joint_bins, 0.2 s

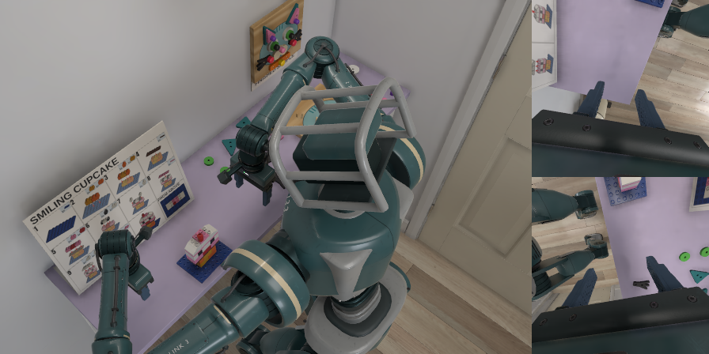R joints 104 21 -96 123 -80 82 8, 302 -23 184, 1 0 -100, 100 5 1, 80. L joints 64 84 -63 126 88 -93 -46, 338 351 148, -1 0 -100, -100 -5 1, 50. Torso joints 384. Base. Camera -244 543 1322, 39 -44 -81, -74 -67 0

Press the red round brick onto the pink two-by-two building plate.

done
